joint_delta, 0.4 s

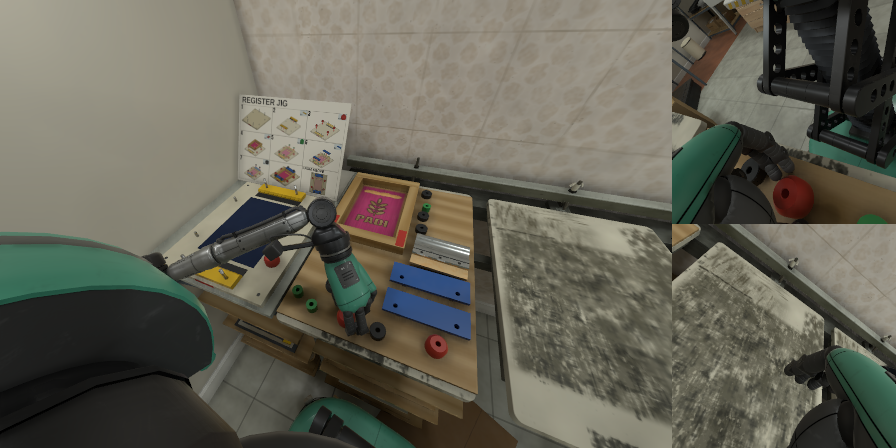R joints 13 42 15 126 43 -94 14, 447 -328 956, 1 -2 -100, 100 -1 1, 96, tips 15 -12 123, 21 106 124, 4 106 125, -13 107 122, -28 104 102. L joints 24 52 -30 125 90 -94 -71, 287 169 831, -1 1 -100, 54 84 0, 44, tips 15 -17 125, 24 -76 125, 7 -76 125, -10 -40 66, -21 -39 60. Torso joints 230. Base. Head 30 38. Camera 119 71 1286, 60 38 -71, 49 -87 -5

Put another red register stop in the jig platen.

Rt500500500 L492498499494496510493501t500500500i500500500l500500500 B500500500
